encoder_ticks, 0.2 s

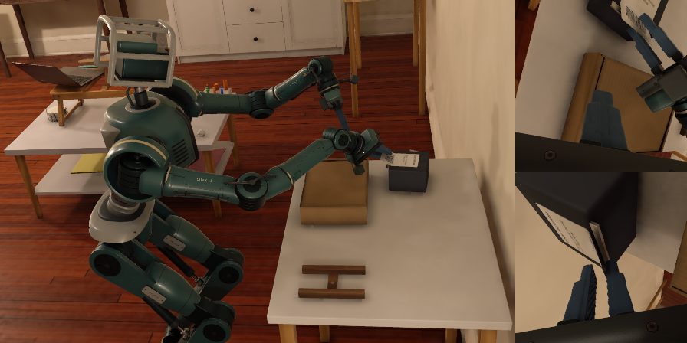R joints 74 2 -62 53 -130 45 132, 719 70 96, 68 48 -55, -68 15 -72, 13. L joints 68 27 -35 80 -111 94 41, 605 150 148, 33 -46 -82, 1 -87 49, 0. Torso joints 247. Base. Camera 624 -1663 1068, -15 85 -50, 99 10 -12
2887,2072,1346,2646,573,2556,3552,13,2819,2357,1652,2957,783,3116,2519,0,247,0,0,2048

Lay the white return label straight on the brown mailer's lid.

2896,2067,1348,2629,581,2557,3537,0,2819,2357,1652,2956,783,3116,2518,0,247,0,0,2048
